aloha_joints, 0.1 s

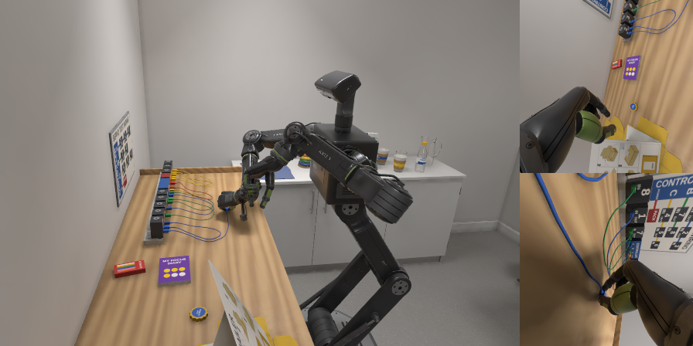R joints 79 30 -120 106 30 -105 82, 447 -259 14, -7 -73 -68, 99 -12 2, 0, tips 14 35 124, 17 58 126, 6 44 66, -10 40 58, -21 40 53. L joints 149 84 -117 130 84 -86 7, 376 363 334, 13 42 -90, -88 46 9, 8, tips 16 -30 125, 15 -62 126, 6 -43 74, -10 -40 66, -21 -39 59. Torso joints 439. Base. Camera 480 1313 781, -11 -93 -35, -99 10 3
[2.607, 1.470, -2.040, 2.273, 1.473, -1.498, 0.125, 0.08, 0.016, -0.030, 0.125, 0.015, -0.062, 0.126, 0.006, -0.043, 0.074, -0.010, -0.040, 0.066, -0.021, -0.039, 0.059, 1.375, 0.521, -2.101, 1.858, 0.526, -1.827, 1.434, 0.00, 0.014, 0.035, 0.124, 0.017, 0.058, 0.126, 0.006, 0.044, 0.066, -0.010, 0.040, 0.058, -0.021, 0.040, 0.053, 0.439, 0.000, 0.000, 0.000]

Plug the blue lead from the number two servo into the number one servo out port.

[2.607, 1.472, -2.040, 2.274, 1.472, -1.498, 0.124, 0.08, 0.015, -0.030, 0.125, 0.016, -0.062, 0.126, 0.006, -0.044, 0.073, -0.010, -0.040, 0.066, -0.021, -0.039, 0.059, 1.429, 0.529, -2.092, 1.896, 0.568, -1.837, 1.409, 0.00, 0.018, 0.058, 0.115, 0.021, 0.034, 0.115, 0.007, 0.044, 0.063, -0.010, 0.041, 0.056, -0.021, 0.041, 0.051, 0.439, 0.000, 0.000, 0.000]
